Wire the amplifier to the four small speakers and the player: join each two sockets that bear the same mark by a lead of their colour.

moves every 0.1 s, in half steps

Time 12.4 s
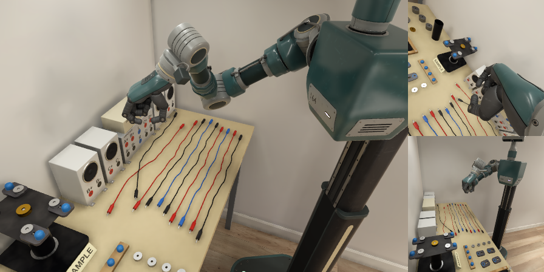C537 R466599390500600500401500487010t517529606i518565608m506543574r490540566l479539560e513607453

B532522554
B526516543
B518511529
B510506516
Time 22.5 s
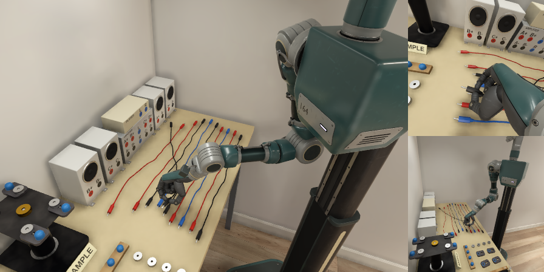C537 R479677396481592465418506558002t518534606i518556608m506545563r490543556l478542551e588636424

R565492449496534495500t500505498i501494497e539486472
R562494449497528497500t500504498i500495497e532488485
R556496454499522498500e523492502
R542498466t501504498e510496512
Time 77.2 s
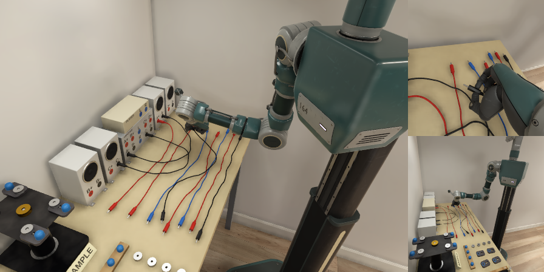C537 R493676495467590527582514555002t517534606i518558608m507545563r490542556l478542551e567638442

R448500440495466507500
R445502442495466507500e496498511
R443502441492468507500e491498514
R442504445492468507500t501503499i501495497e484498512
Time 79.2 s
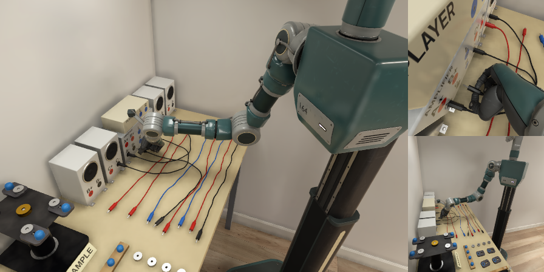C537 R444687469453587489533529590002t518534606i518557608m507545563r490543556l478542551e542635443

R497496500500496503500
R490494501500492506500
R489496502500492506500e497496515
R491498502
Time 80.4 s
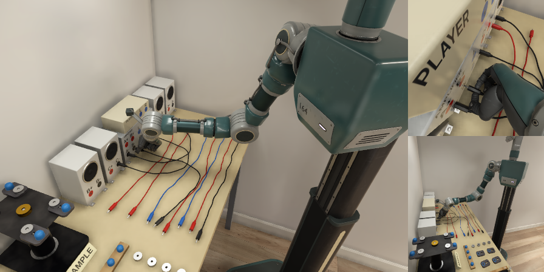C537 R440686470451586487530530590002t518534606i519557608m507545564r490543556l478542551e540634445

R486498502499512496500t502515492i503485490
R487498503t503518490i504482488m500501499
R486496502500502500500t504520488i505480486r500501499l500500499
R483494504t504523486i505478483
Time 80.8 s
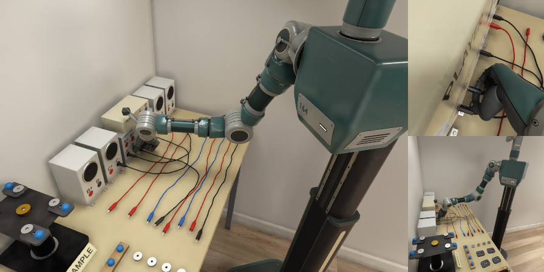C537 R439687470453587489536530588001t517535605i519556608m507545564r490542557l479542552e535633444

R480494504t505525484i506476481m500500499
R480494504t506527481i507474478
hold
R483492504t506526481
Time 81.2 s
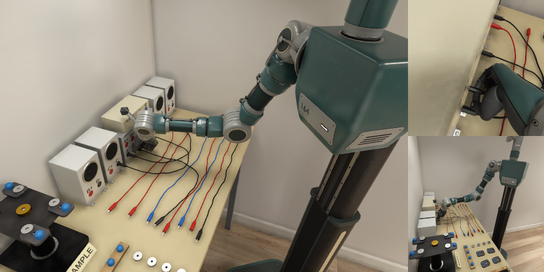C537 R437687471453588489537530588000t516536605i518557608m507545563r490543556l478542551e533632443

Rt506526481
hold
R485494505t505521487i505478485
R494496502t502507496i502491496
R503498500t500499500i500499500
R506498498t500498500i500501500
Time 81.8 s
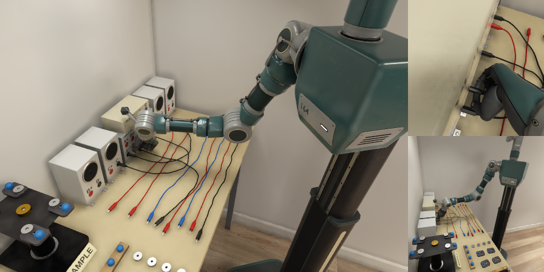C537 R438686471452587490537531588001t515536605i519557608m507545563r490543556l478542551e534633443

R506498498t500498500i499502500
R509492498t500498500i499502500
R516482497t500494501i499506499m500499502r500499501l500499501
R531474484501494502500t501494500i499506499m500499506r500500503l501498503
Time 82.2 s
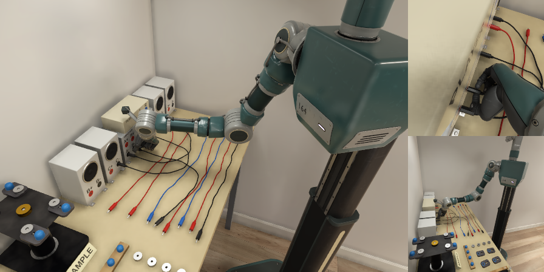C537 R439685471452587489536530588006t515532606i518561608m507545563r490543556l478541551e536633444

R546472465503486500500t502497500i500504499m500498507r500498506l500498505
R551472440506470498500t502500500i500501500m500499507r500499503e562512510
R545472424509458498500m500500506r500497504e561508516
R531478417510450499500r500498504l500500502e550504518
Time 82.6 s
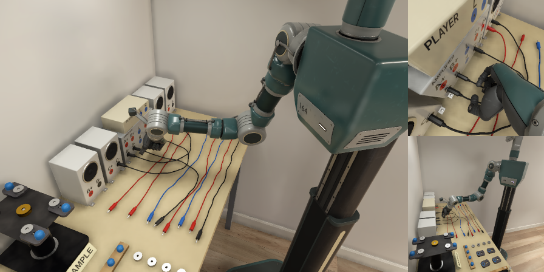C537 R448679460455588484519527594010t517529606i518565608m507543572r490541561l478539556e548636445

R517486419510446499500e534500518
R503490421511444501500l501500502e520496520
R495494425511444501500r500501501e508494522
R490496427511444504500r500501501l501500502e501494523
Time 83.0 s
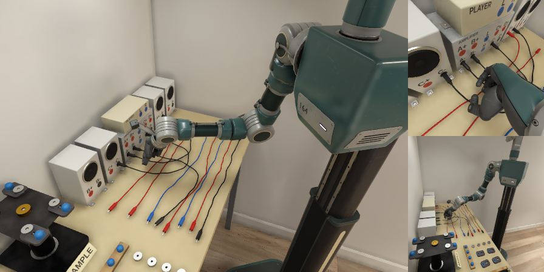C537 R449677443464590476482519597010t517529606i518565608m507543574r490540565l479539558e553635449

R485500428511444504500e494492524
R481502429510446505500e487490525
R478502429510446505500
R477506430509444508500
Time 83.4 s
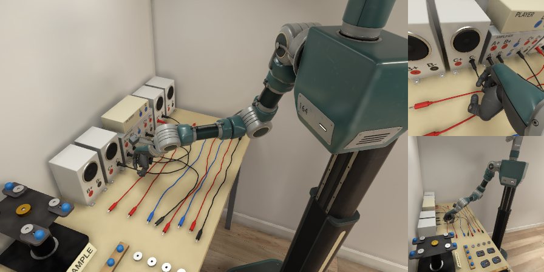C537 R445678429472591471446510583010t517529606i518565608m507543574r490540566l479539559e551634453

R474508427508444509500
R470514423508446509500
R465520419506450510500
R460528426505456509500
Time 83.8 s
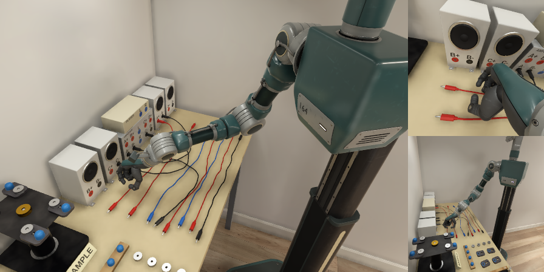C537 R439681413479592467418502557010t517529606i518565608m507543574r490540566l479539559e544632454

R461532436504466507500
R469530455501480504500
R481522472
R492510488
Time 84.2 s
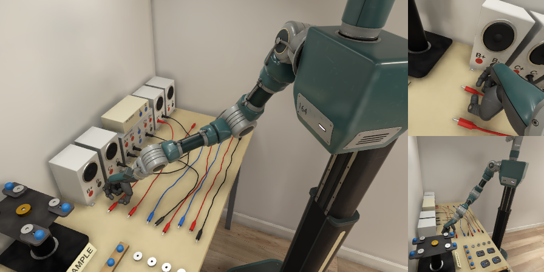C537 R432688403482592465410499543010t517529606i518565608m507543574r490540566l479539559e536632449

R498502494
hold
hold
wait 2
R503498500
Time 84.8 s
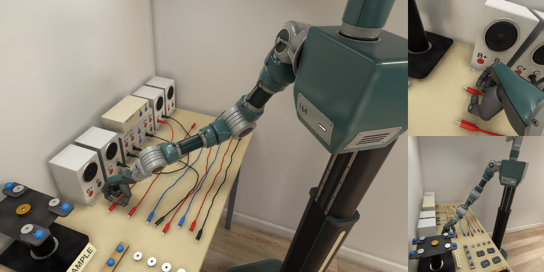C537 R431688403482592465410498543010t517529606i518565608m507543574r490540566l479539559e536632448

R506498500
hold
hold
hold
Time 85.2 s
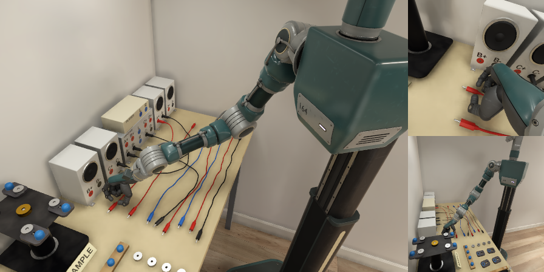C537 R432688403482592465410498543010t517529606i518565608m507543574r490540566l479539559e536632448

R492512499
R484526500e478494490
R489532499e481496490
R496524498
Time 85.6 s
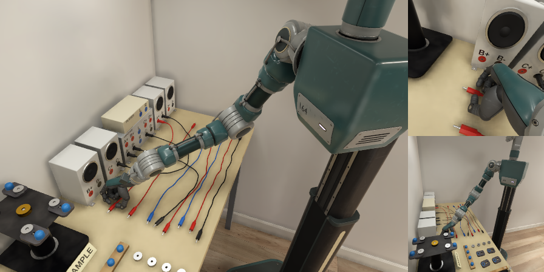C537 R429693403482592465410499543010t517529606i518565608m507543574r490540566l479539559e533631447

R504514499
R504502502500500500500
R505500503
Rt500500501
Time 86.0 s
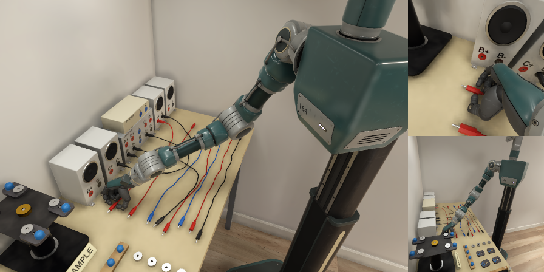C537 R430694404482592465410499543010t517530606i518565608m507543574r490540566l479539559e534631447

hold
hold
Rt500504500i500495500
R502502496
Rt500504500i501495500
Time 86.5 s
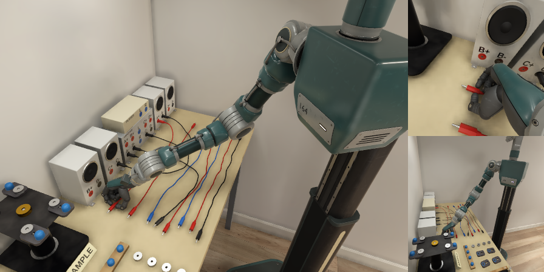C537 R430694404482592465410499543004t518533606i518561608m507543574r490540566l479539559e534631447

Ri501495500
R502500499i501495500
R502498499t500498500i500499500
R509492498t500502498i500497497m500500499r500500499l500500499
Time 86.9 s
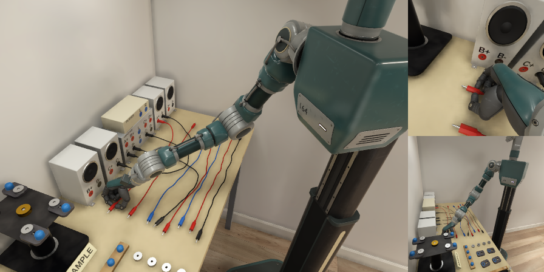C537 R430694404482592465410499543003t518532606i519558608m507544574r490540566l479539559e533631447

R516480497500502500500t501506496i501494496m500500497r500500497l500500497
R527462498500510500500t500504498i500497498
R534448502499518498500t500503499m500500497r500500497
R542446511499528496500i501496499m500500497r500500497l501501498
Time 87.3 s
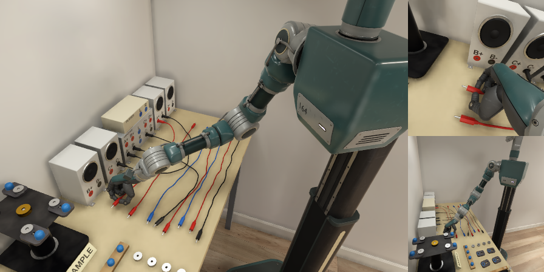C537 R435686404480592466414500551001t518534605i518558607m507544570r491540562l479539556e538633448

R541448523499534496500t500504499m500500497l501501498
R539456530496536495500t501505498i501494498m500500497r500500497l500501498
R536462535496536495500t501506497i501493497m500500497r500500497l500500498
R534470539496538495500t501507496i501493496m500500497l500500498e526508496
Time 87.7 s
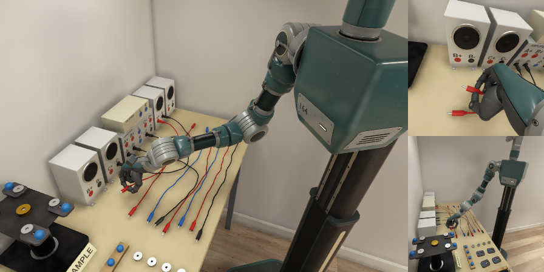C537 R443678411474592469430504571001t518534606i519557608m507544566r491540559l479540554e546635447

R531476542497538497500t501508496i502492496m500500497r499501497l500501498
R525480544497538497500l500501498
R524484543496538495500t501509496i501491496m500501498
R523486541496538495500t501508496i500492496r500501499
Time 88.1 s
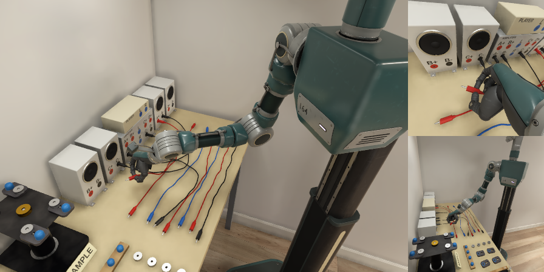C537 R448674420469592474452508587001t518535606i519556608m507544563r490541557l478541552e551637444

R522488544496538498500t501508497i500493497r500502499
R521490545496538498500t500507497i501494497
R519492547496538498500t501504498i501496498
R517492547496536498500e502502490
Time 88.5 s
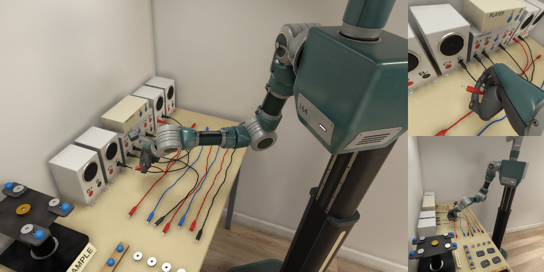C537 R451672430464591480477512597002t518534606i519557608m507545563r490543556l478541551e554638441

R515492548496538498500t501504498e499500493
R512492550496538498500
R508494552494538500500
R502498554496536501500e483498504
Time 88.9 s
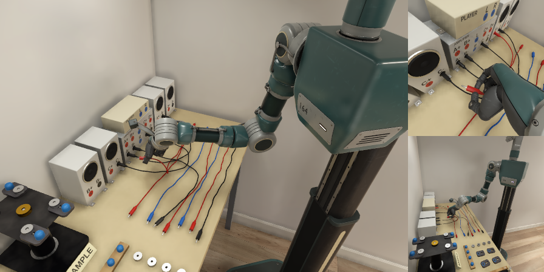C537 R453671441460591487503516599002t518534606i519557608m507545563r490543556l478541551e553638438

R494500558496536501500e472496508
R481502561497536500500e462494502
R470506557496536501500e451492492
R460510548496530501500
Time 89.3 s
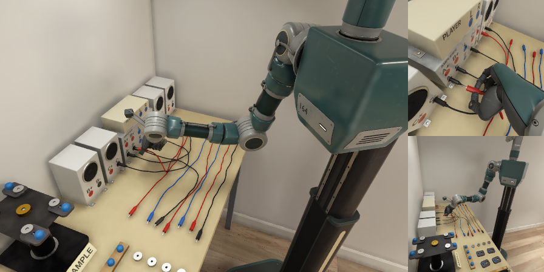C537 R448672454457590494528519594002t518534606i519557608m507545563r490543556l478541551e546637439

R455512536498522501500
R462510523
R476506512t500505498i501495497
R491502505t500504499i501495498
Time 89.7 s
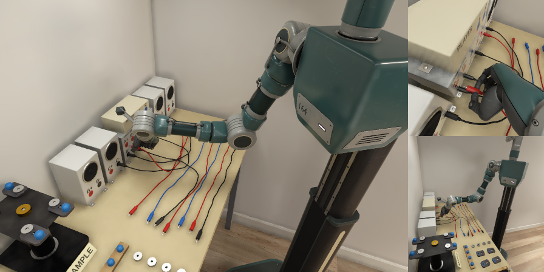C537 R441674458456590497534520592002t518534606i519557608m507545563r490543556l478541551e537635438

R500500500500500500500
Rt500504498
R502498499
hold
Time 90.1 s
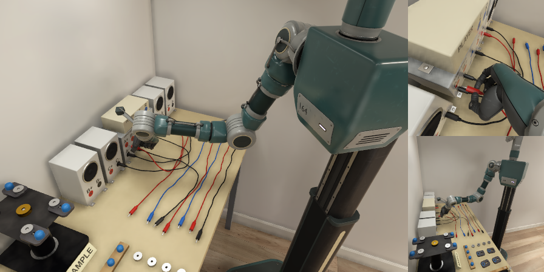C537 R441675458456590497534520592002t518534606i519557608m507545563r490543556l478541551e537635438

R497498503499504498500
R493500504497506497500
R491500502497506497500
R491500502
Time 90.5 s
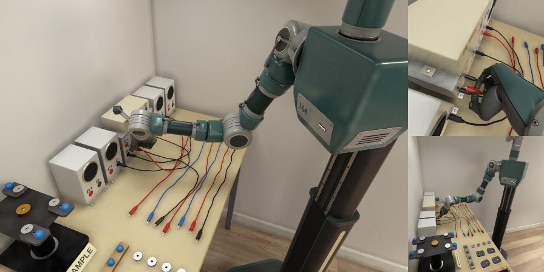C537 R439675459458591497538520590002t518534606i519557608m507545563r490543556l478541551e534634437

R493496501
R496498501
hold
hold
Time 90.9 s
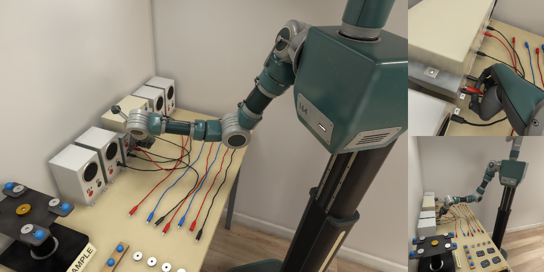C537 R438675460458591497538520590002t518534606i519557608m507545563r490543556l478541551e532633437

hold
R496496501t501508496i501493495m500500502r500500501l500500501
R490496504t502513493i502488492
R487496503t502515492i502487491m500500501
R487496503t503517490i503485490m500500499l500500499
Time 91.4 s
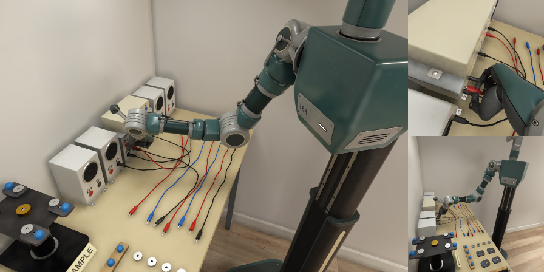C537 R436675460458591497538520590001t517535606i519556607m507545565r490543557l478541552e530633437

R484496503t503520488i504482488r500500499
R483496504t504522486i504479485
R483496504t505525484i505477483m500500499r500501499
R483496504t505527481i506475480
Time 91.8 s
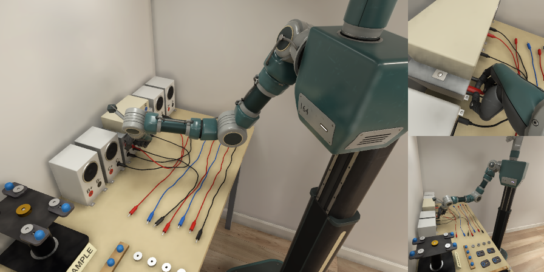C537 R435674461458591497538520590000t516536605i519557608m507545563r490543556l478541551e528632437

R483494504t506527481i507474479
Rt506527480
hold
hold
R497498503t503515492i503484491
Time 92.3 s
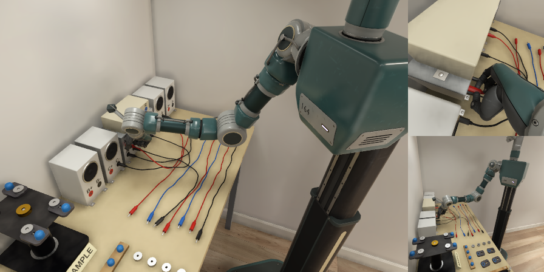C537 R434674461458591497538520590000t515537605i518557608m507545563r490543556l478541551e528631437

R506498500t501500500i500499500
R507500499t500499500i500501500
R507498499t500498499
R510492499t500498500i500502500
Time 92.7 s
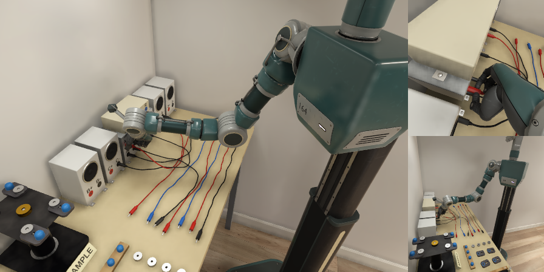C537 R435674461458591497538520590003t516534606i518559608m507545563r490543556l478541551e529632437

R517484498t500497499i500502499
R543478497502504499500t500494500i499506499m500499504r500498503l500500502
R574476500502508499500t501495501m500498507r500499503l500499503e552516511
R601478516504522499500t501498501m499499509r500498507l501497504e569520512
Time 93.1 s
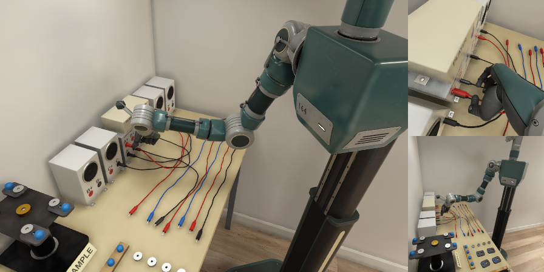C537 R445670461458591500542519589010t516528606i518564607m507543568r490542559l478541553e536634438

R616482537506534498500r500500504l501498505
R615490556507544496500t501501500m500501504r500500504l500500503
R606496570507550496500r500500502l500500503
R594502578509554495500m500500502r500500502e528504508
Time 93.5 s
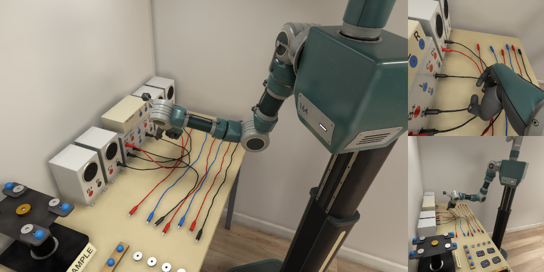C537 R468668474463591516568515572010t517529606i517565608m507544573r490541564l478539558e549637438

R588506583508556493500l501500502e516500512
R580510587508556493500r500499502e505498515
R579514588506556492500e497496515
R577518589508554491500l500500501
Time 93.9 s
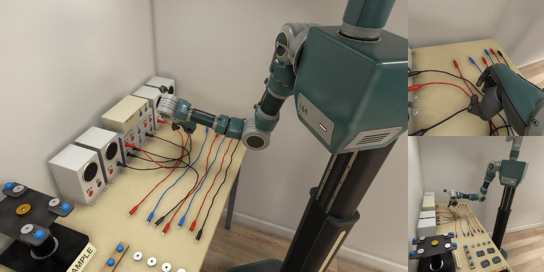C537 R485671492477592533591508541010t517529606i517565608m506543574r490540566l479539559e551637441

R577522589505552490500e480496504
R580534589503550492500e473496497
R579546585503546492500e470494499
R573556575503536495500e471494504
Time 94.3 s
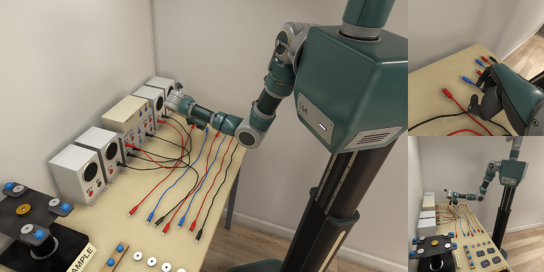C537 R502679511495592540600502508010t517529606i517565608m506543574r490540566l478539560e547636442

R560560560502526496500e474494504
R543552537
R524536519502504499500
R514516507
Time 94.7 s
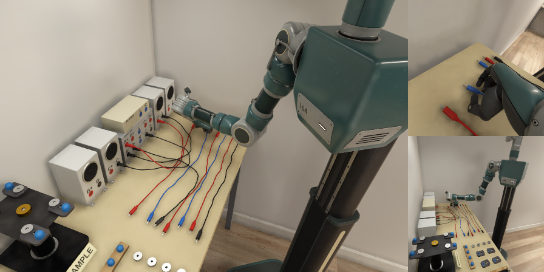C537 R509688518500591540600500500010t517529606i517565608m506543574r490540566l478539560e545636442

R504504502
hold
hold
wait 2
R511510498
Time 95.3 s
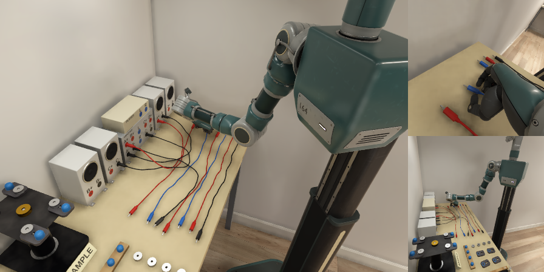C537 R509688518500591541600500500010t517529606i517565608m506543574r490540566l478539560e545636443

R519520497
R517528496
R507524496
R503516497
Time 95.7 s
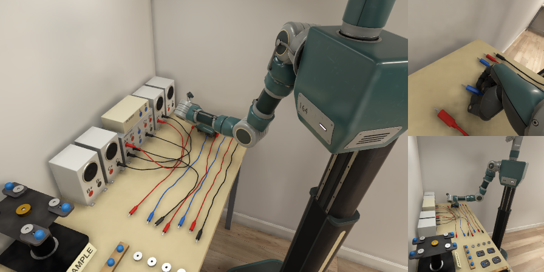C537 R512694518500591541600500500010t517529606i517565608m506543574r490540566l478539560e546636442

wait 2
Rt500502500i500498500
R503500500t500505500i500495500
hold
Ri501495500
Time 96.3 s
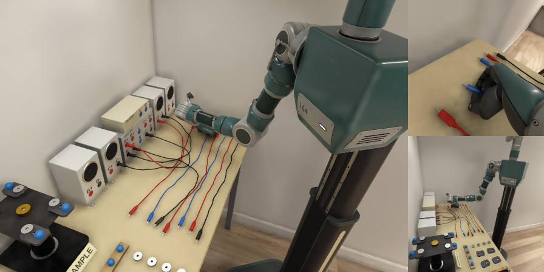C537 R512694518500591541600500500005t518533606i518561608m506543574r490540566l478539560e546636442

R502500499i501495500
R502498499
R500488497t500499499i500499499
R499474496500498500500t500503498i500497498m500500498r500500498l500500498
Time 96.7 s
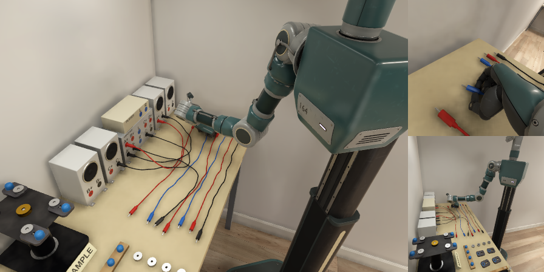C537 R512693518500591540600500500003t517533606i519558608m506543574r490540566l478539560e546636442

R491454487500492500500t501505497i501496497m500500497r500500497l501500497
R481442475501482502500t501502499i500498499m500500497
R466442461500474503500t501503499i501496499m500500497r500500497l501501497
R455452449500468503500t500504499m500500497r500500497
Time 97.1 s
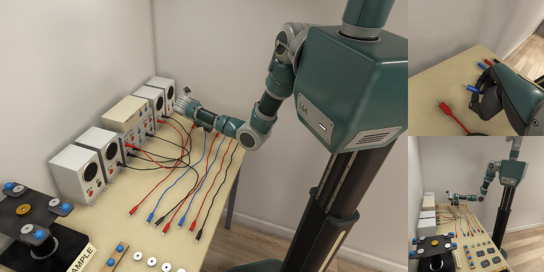C537 R507683514494591540599501511002t518534605i519558607m506543571r490540563l479540557e549638438

R450466443500464503500t500503499m500500497l500500498
R452478441500462500500m500500497r500500497l500500498e521506482
R452486444500462500500m500500497l500500498
R453492446500462503500i500497498m500500497r500501497l500501498
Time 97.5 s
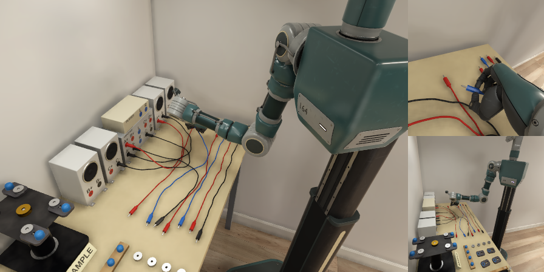C537 R496678502484591537593502537001t518534606i519558608m506543567r491540559l479540554e553639434

R454496447498460504500l500501498
R455500449500460503500m500501498
R452500451498460501500r499501499l500501499
R451502453498462501500
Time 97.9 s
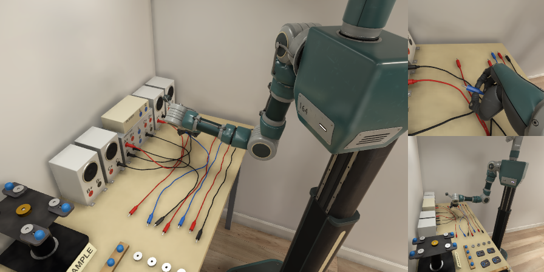C537 R486678492473591530579503561002t518534606i518558607m506544564r490541557l478541552e556639430

R448504455497462503500e509498516
R443506459498460504500e510496542
R439508466500460503500r500501499e500492561
R434512470498462501500t501504498i501495498m500501499e486490554
